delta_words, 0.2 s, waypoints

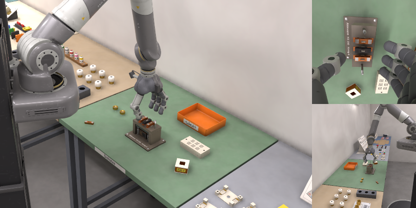R 8 984 1558, 3 100 3, 73 -4 68, 72, tips 0 -49 176, 30 46 178, 0 47 178, -30 46 178. Base. Camera 1123, 2 52 85, 100 -4 0

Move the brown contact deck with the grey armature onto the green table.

R left 1 down 23 away 1 close 1t500500500i500500500m500500500r500500500
